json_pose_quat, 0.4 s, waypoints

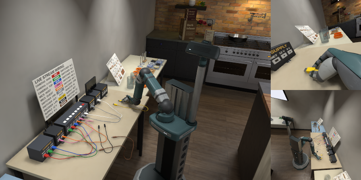R 0 -623 862, 46 -72 -52, -84 -54 1, 3, tips 15 32 124, 16 56 125, 7 44 65. Base. Camera 1190 909 2043, -59 -66 -48, -76 65 3
{"arm": {"position": [0.000, -0.623, 0.862], "rotation": [0.239, 0.766, -0.415, 0.429], "gripper": 0.003, "thumb": [0.015, 0.032, 0.124], "index": [0.016, 0.056, 0.125], "middle": [0.007, 0.044, 0.065]}, "base": [0.000, 0.000, 0.000]}

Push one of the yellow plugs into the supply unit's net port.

{"arm": {"position": [0.003, -0.628, 0.913], "gripper": 0.000, "thumb": [0.019, 0.056, 0.114], "index": [0.021, 0.033, 0.113], "middle": [0.007, 0.044, 0.063]}}
